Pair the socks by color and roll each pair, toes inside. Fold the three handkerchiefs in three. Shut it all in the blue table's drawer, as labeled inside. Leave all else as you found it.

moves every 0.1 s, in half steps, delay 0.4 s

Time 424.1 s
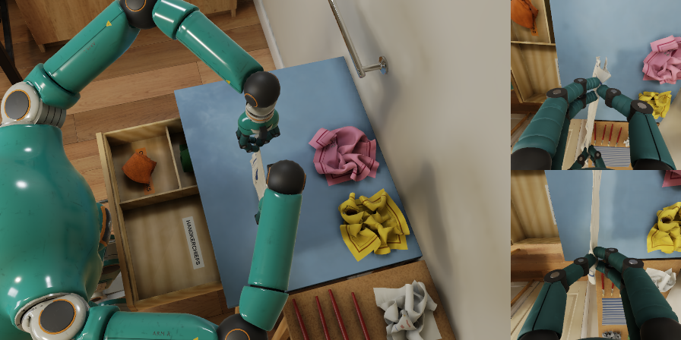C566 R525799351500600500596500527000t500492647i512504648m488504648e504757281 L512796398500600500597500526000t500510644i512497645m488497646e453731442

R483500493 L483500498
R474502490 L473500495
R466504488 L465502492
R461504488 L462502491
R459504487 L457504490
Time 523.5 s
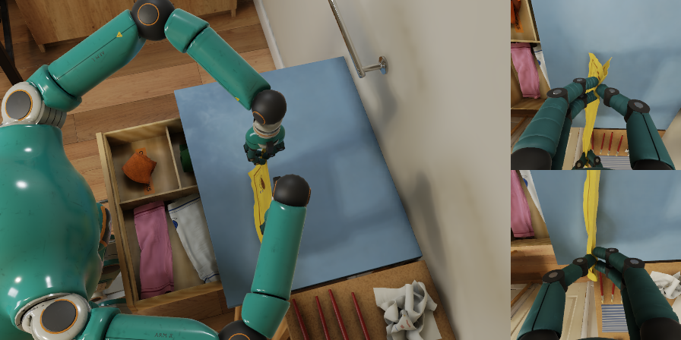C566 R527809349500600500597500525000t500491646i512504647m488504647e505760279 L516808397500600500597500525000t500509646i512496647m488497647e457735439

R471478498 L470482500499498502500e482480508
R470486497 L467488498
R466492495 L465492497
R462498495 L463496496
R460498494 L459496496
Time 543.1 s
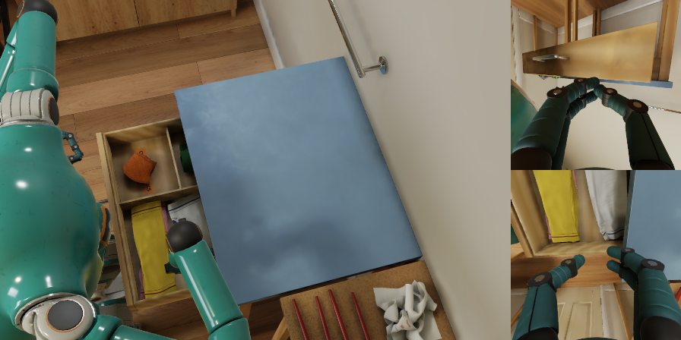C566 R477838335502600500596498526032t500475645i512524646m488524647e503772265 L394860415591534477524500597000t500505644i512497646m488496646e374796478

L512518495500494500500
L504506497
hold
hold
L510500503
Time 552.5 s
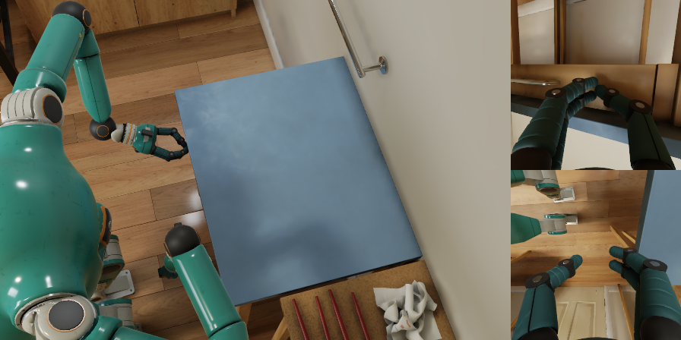C566 R473841332497600499596503526044t500469645i512530647m488530647e502775264 L463871430594534492508500600000t500509644i512493647m488492646e396793480

R479516488498500508500 L436498488t500501500i500498500
R479514488496500507500 L440498490
R482512490497500505500 L448498490t500499501i500501500
R486510492499500506500 L456498492
R489506494 L469498494e494504499
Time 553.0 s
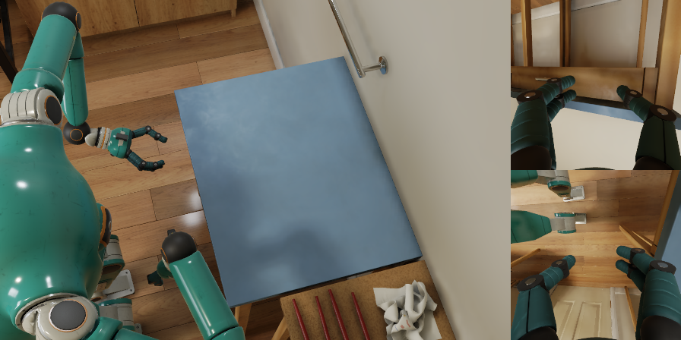C566 R467845329489599497596511526059t500461645i512537646m488537646e501778262 L446870426594535493508500600061t500540645i512462647m488462647e390795480

R493504496499500502500 L481498497
L492500498
hold
hold
hold
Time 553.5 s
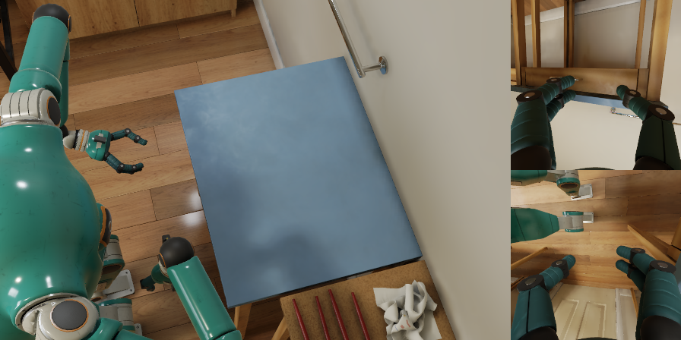C566 R462848327484599496595517526059t500461645i512537646m488537646e501781261 L433870424594535493508500600060t500539646i512462647m488462647e384796480

hold
hold
hold
hold
hold
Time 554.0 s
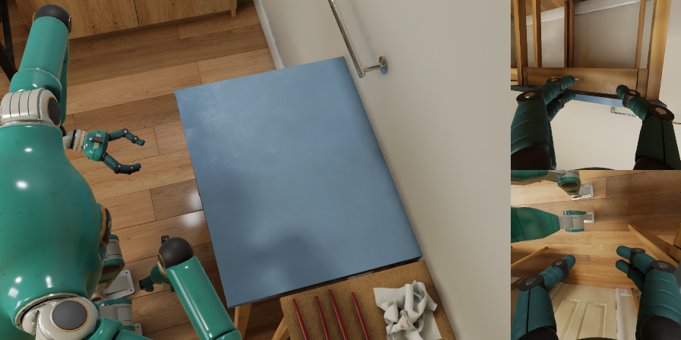C566 R462848327484599495595517526059t500461645i512537646m488537646e501781261 L432870424594534493508500600060t500539646i512462647m488462647e384796480

hold
hold
hold
hold
hold
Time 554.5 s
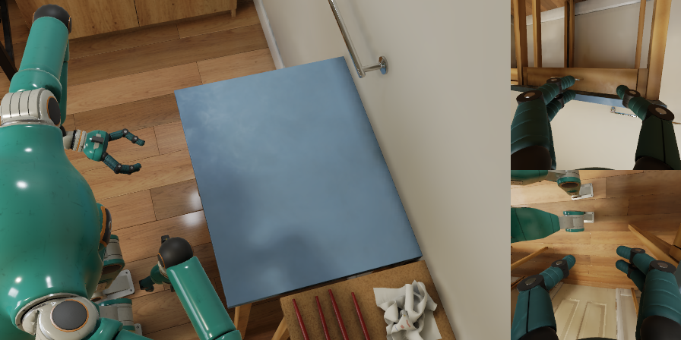C566 R462848327484599495595517526059t500461645i512537646m488537646e501781261 L432870424594534493508500600060t500539646i512462647m488462647e384796480

done
